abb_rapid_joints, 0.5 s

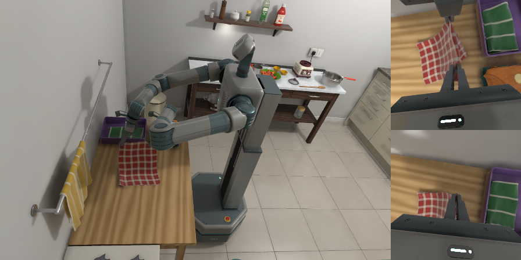R joints 71 3 -79 79 52 -84 -108, 694 111 149, 34 10 -94, 4 -100 -9, 5. L joints 91 28 -112 128 55 -81 110, 528 105 148, 38 4 -93, 4 -100 -2, 10. Torso joints 788. Base. Camera 486 1224 1238, -14 -75 -65, -99 7 13
T_ROB_R: MoveAbsJ [71.4,2.9,-79.3,79.4,52.4,-84.5,-108.0], vmax, fine, tool0;
T_ROB_R: g_MoveTo 4.9;
T_ROB_L: MoveAbsJ [90.8,28.0,-111.9,128.4,55.1,-80.7,109.6], vmax, fine, tool0;
T_ROB_L: g_MoveTo 9.9;
Set_torso [788.4];
Set_base [0.0,0.0,0.0];

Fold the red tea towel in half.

T_ROB_R: MoveAbsJ [70.0,4.8,-79.5,80.0,51.8,-82.7,-108.7], vmax, fine, tool0;
T_ROB_R: g_MoveTo 6.7;
T_ROB_L: MoveAbsJ [89.4,25.3,-111.9,125.8,55.4,-81.0,109.7], vmax, fine, tool0;
T_ROB_L: g_MoveTo 5.4;
